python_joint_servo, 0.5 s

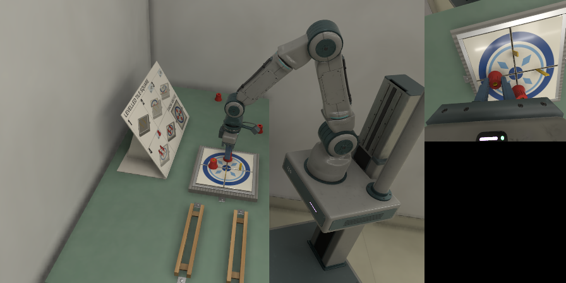R joints 11 18 -11 128 6 34 4, 415 -138 59, 0 0 -100, 50 86 0, 26. Torso joints 498. Base. Camera 809 797 915, -26 -74 -62, -96 27 7
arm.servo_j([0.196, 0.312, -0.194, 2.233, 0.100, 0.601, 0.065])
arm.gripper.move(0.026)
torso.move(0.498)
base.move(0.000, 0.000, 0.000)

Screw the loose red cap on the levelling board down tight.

arm.servo_j([-0.024, 0.332, -0.448, 2.234, 0.244, 0.611, 1.040])
arm.gripper.move(0.018)
